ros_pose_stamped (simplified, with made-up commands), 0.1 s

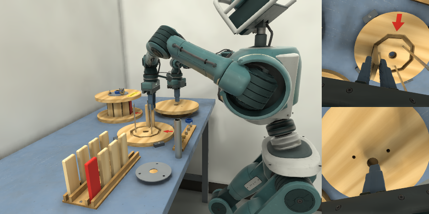R 433 -382 80, 0 0 -100, -47 -88 0, 0. L 476 -93 119, 2 0 -100, 0 100 0, 18. Base. Camera 81 904 424, 32 -91 -28, -95 -32 -5
right_pose: {position: {x: 0.4330, y: -0.3822, z: 0.0797}, orientation: {x: 0.970, y: -0.242, z: 0.000, w: 0.002}}
right_gripper: {position: 0.0000}
left_pose: {position: {x: 0.4763, y: -0.0934, z: 0.1192}, orientation: {x: 0.001, y: 1.000, z: 0.000, w: 0.008}}
left_gripper: {position: 0.0180}
base: {forward: 0.0000, left: 0.0000, turn_left: 0.000}

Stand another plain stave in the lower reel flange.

right_pose: {position: {x: 0.4330, y: -0.3822, z: 0.0799}, orientation: {x: 0.970, y: -0.242, z: 0.000, w: 0.002}}
left_pose: {position: {x: 0.4763, y: -0.0934, z: 0.1302}, orientation: {x: 0.001, y: 1.000, z: 0.000, w: 0.008}}
left_gripper: {position: 0.0240}
base: {forward: -0.0001, left: 0.0000, turn_left: 0.000}
